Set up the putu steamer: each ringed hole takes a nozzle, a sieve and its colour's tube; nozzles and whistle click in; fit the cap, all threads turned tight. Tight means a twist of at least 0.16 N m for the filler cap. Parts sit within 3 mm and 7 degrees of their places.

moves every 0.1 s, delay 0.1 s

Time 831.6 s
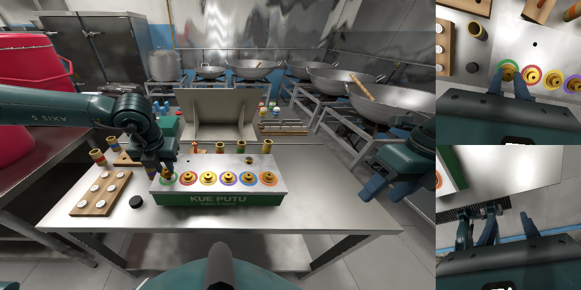C538 R586571296500600500600500498050e635538243 L461585328501597522600500499024e392514289 E501538

L500494499
L500506500
L500508500
hold
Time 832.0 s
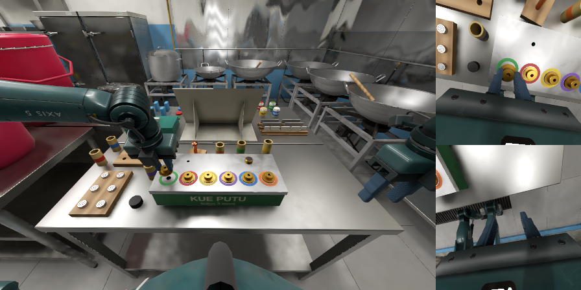C538 R586571296500600500600500498050e635538243 L461584328501597522600500499024e392515289 E501538

hold
hold
L500504500
L500507499
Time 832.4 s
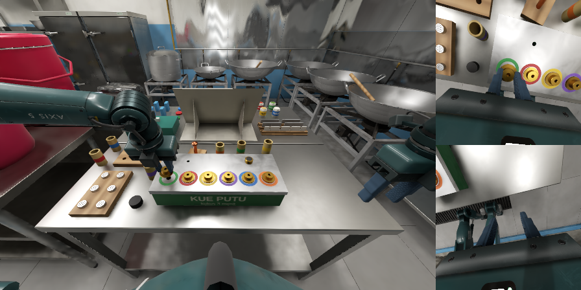C538 R586571296500600500600500498050e635538243 L461585328501597523600500499024e392515289 E501538

L500508499
L500508500e503499502
L500508501e503499502
L500508500
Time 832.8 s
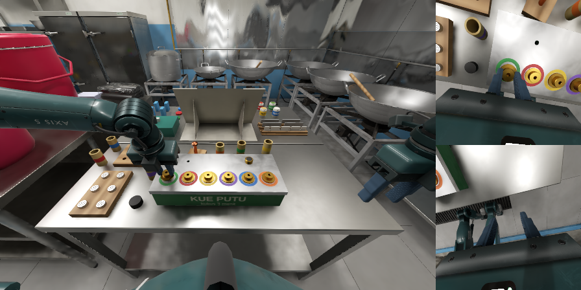C538 R586571297500600500600500498050e635538243 L461588328500597523600500499024e393515290 E501538

L500512500
L500515499499500500500
L500517498
L500517496
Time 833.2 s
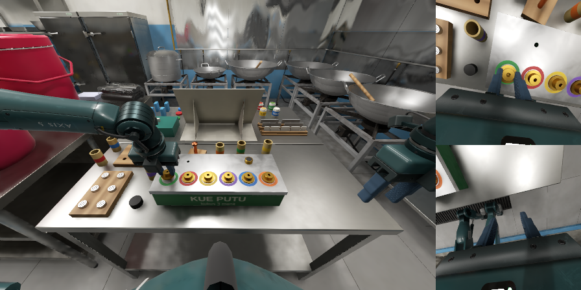C538 R586571297500600500600500498050e635538243 L461589329500597525600500499024e393516291 E501538

L500516495
L500514495
L500508494
L500502494
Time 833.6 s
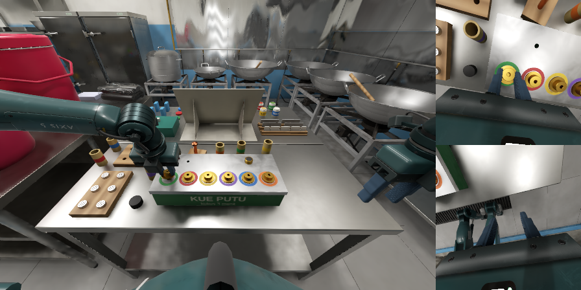C538 R586571296500600500600500498050e635538243 L461589329500597525600500499024e393516291 E501538

L500501494
hold
hold
hold
L499500498
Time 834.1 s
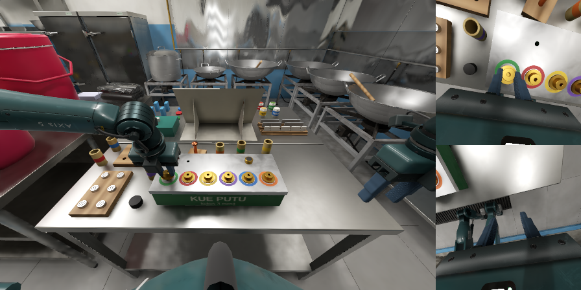C538 R586571296500600500600500498050e635538243 L461589328500597523600500499024e393516290 E501538

L499498498
L500498498
L500498500
L500499500
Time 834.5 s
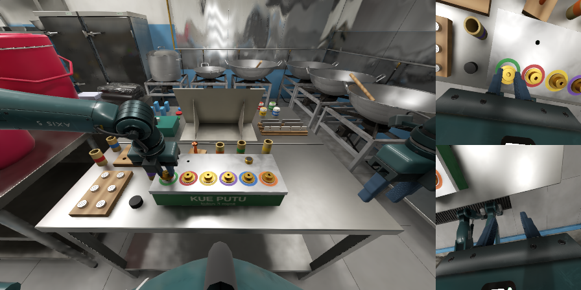C538 R586571296500600500600500498050e635538243 L461589328500597522600500499024e393516290 E501538

hold
L500499500
L500496500
R500500500 L500492500
L500490500
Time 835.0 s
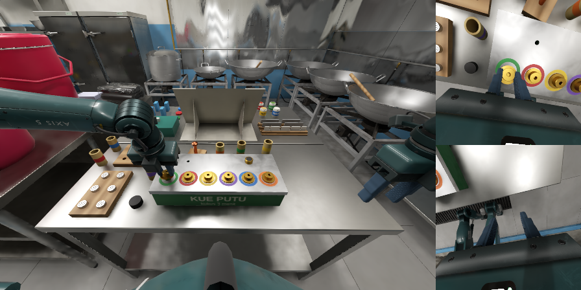C538 R586571296500600500600500498050e635538243 L461587328500597522600500499024e392515290 E501538

L500491500
L500495500
hold
hold
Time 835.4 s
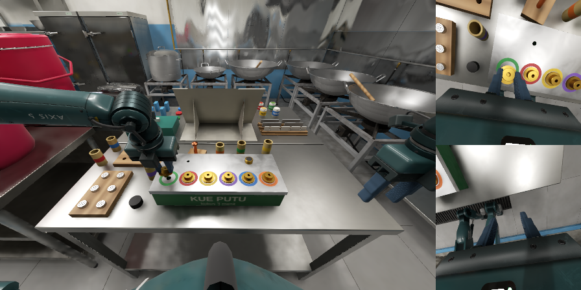C538 R586571296500600500600500498050e635538243 L461584328500597522600500499024e392514289 E501538

L500496499506500500500
L500494498512500500500
L500499498515500500500
L500505500517500500500
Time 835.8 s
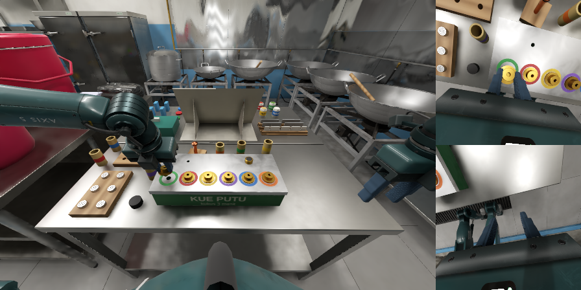C538 R586571297500600500600500498050e635538243 L461583327500594534600500499024e391514287 E501538

L500506502516500500500e499501499
L501504502513500500500
L501502501508500500500
hold
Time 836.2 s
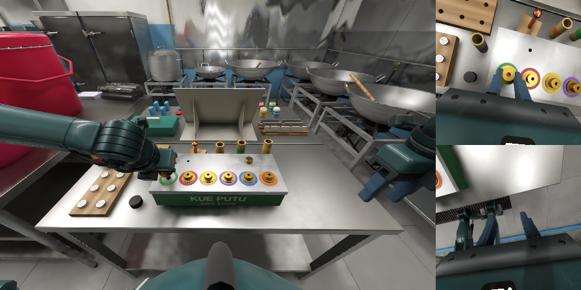C538 R586571296500600500600500498050e635538243 L461585328500586552600500499024e390514287 E501538

hold
hold
L499505500
L499509499
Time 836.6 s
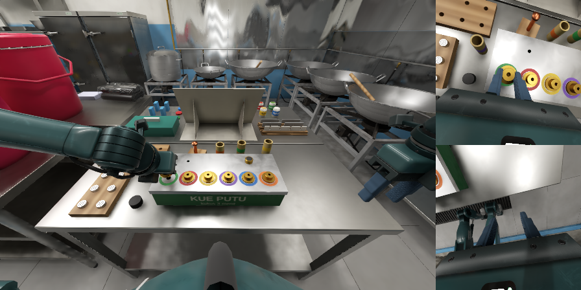C538 R586571296500600500600500498050e635538243 L461586328500584554600500499024e390515288 E501538

L500509499
L500508500
L500508500
L500509500
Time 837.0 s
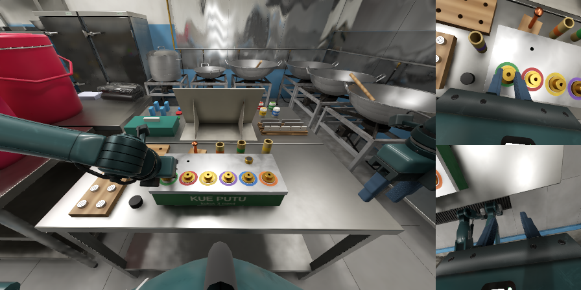C538 R586571297500600500600500498050e635538243 L461589328500584554600500499024e391517289 E501538

L500513500
L500517500
L500521500
L500524500
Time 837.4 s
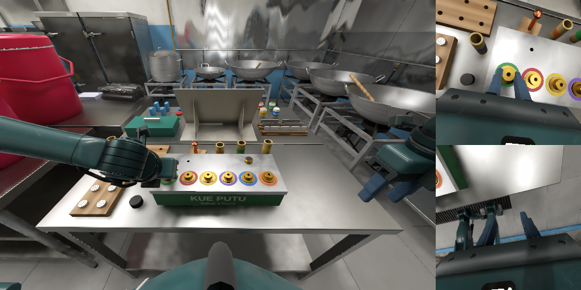C538 R586571297500600500600500498050e635538243 L461590328500582557600501499024e391518290 E501538

L499519499
L499511498
L499505498
L500500498
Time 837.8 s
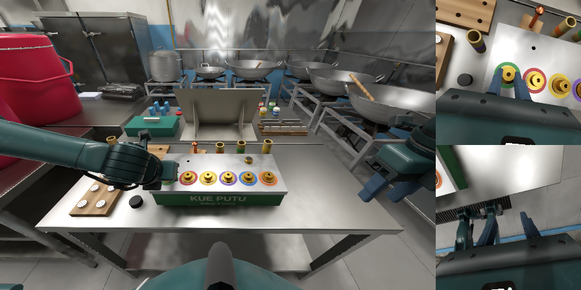C538 R586571296500600500600500498050e635538243 L461592328500583555600500499024e391519290 E501538

L500498498
hold
hold
L500498498500500500520
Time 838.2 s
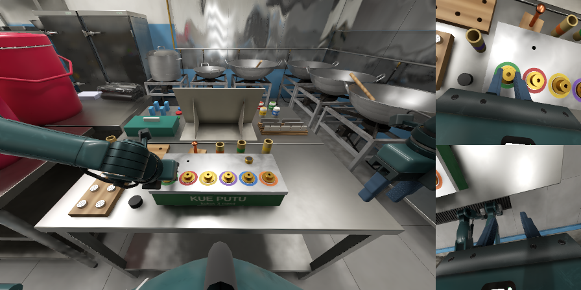C538 R586570296500600500600500498050e635538243 L461592328501584554600500499024e391518290 E501538

hold
hold
hold
L500499500
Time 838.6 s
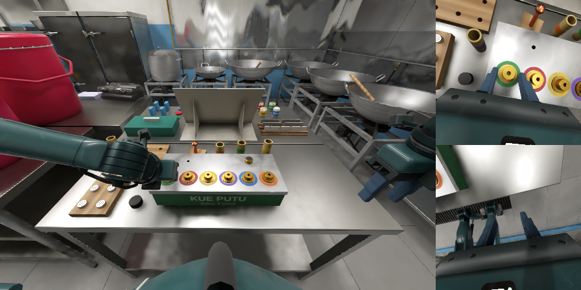C538 R586571296500600500600500498050e635538243 L461591327501584554600500499044e391518290 E501538

L500490500
L497480499499500500500e495486489
L482478496494500501500e483490476
L467483493489500501500e470501464
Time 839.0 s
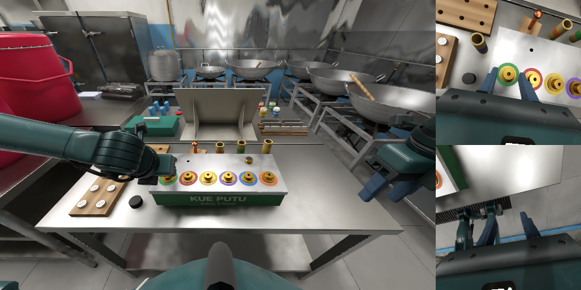C538 R586571296500600500600500498050e634538243 L458584327500586551600501499044e387515284 E501538

L455497491487500500500e466515459
L450511489486500500500e466524458
L448519489486500500500
L449523490487500500500
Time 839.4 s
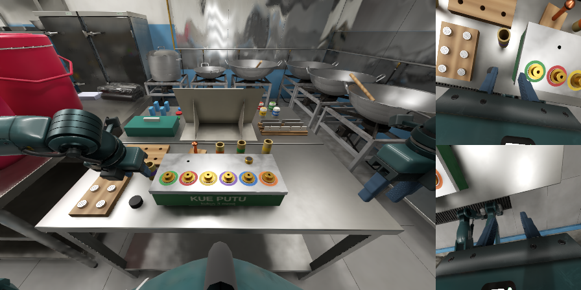C538 R586571296500600500600500498050e635538243 L437587323501594533600500499044e373524266 E501538

L449525490487500501500
L449525490486500501500
L453523490487500501500e493522480
L459521490487500501500
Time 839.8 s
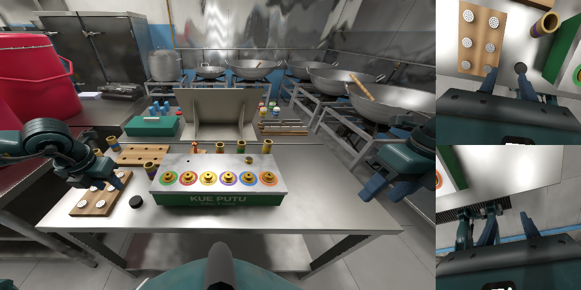C538 R586571296500600500600500498050e635538243 L418596319501599516600500499044e368533256 E501538

L469518492488500501500
L480515495491500500500
L491509498495500500500
hold
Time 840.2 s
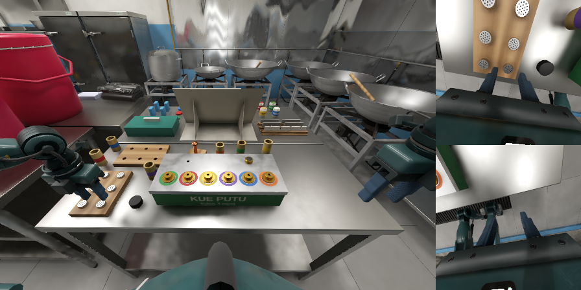C538 R586571296500600500600500498050e635538243 L406604316501600500600499498044e367538252 E501538

hold
L500500500
L500501500
L501506499
L501511498
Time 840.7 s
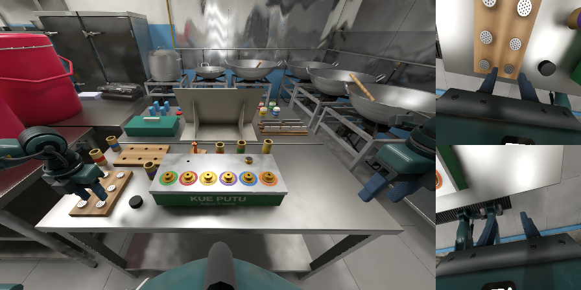C538 R586571296500600500600500498050e635538243 L406604316500600500600500498044e367538252 E501538

L501513499
L501514500500500500493
L500512500
L500509500
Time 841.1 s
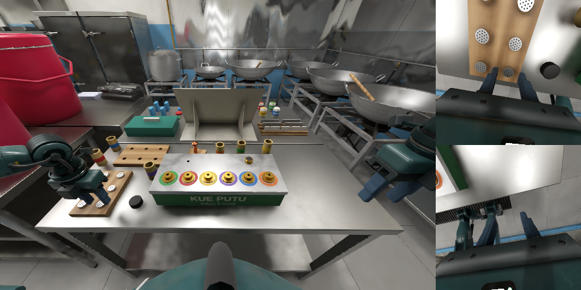C538 R586571296500600500600500498050e635538243 L406609315500600500600500498039e367538253 E501538

L500505500
L500503500
hold
hold
